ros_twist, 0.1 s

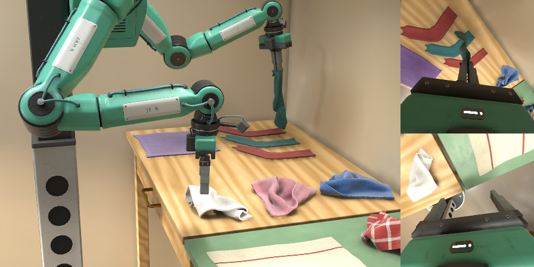R 223 -457 310, -2 0 -100, -25 -97 0, 110. L 691 222 438, 14 -3 -99, 57 -81 11, 3. Base. Camera -136 -1748 846, 25 92 -30, 97 -26 0

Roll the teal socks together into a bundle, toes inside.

right_twist: {linear: {x: 0.000, y: 0.000, z: 0.000}, angular: {x: 0.00, y: 0.00, z: 0.00}}
right_gripper: {position: 0.110}
left_twist: {linear: {x: 0.008, y: -0.171, z: 0.057}, angular: {x: 0.00, y: 0.00, z: 0.00}}
left_gripper: {position: 0.004}
cmd_vel: {linear: {x: 0.000, y: 0.000}, angular: {z: 0.00}}
